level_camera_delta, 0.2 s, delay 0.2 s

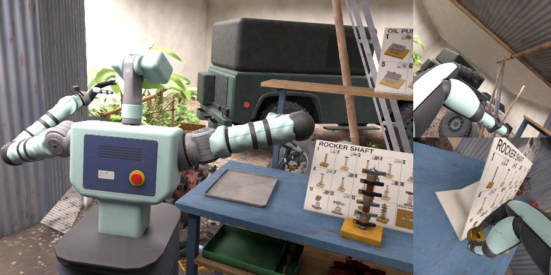R 374 460 1334, -1 100 0, 100 1 -4, 13, tips 12 21 104, 12 57 105, 6 37 53. L -410 203 1545, 99 -15 7, 12 37 -92, 81, tips 13 10 103, 18 -89 104, 3 -89 105. Base. Camera 633, 1 26 97, 100 -5 0

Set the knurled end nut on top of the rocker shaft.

R558457432499508500487t501517495i503484495m500500500 L500500500500500500500 B500500500
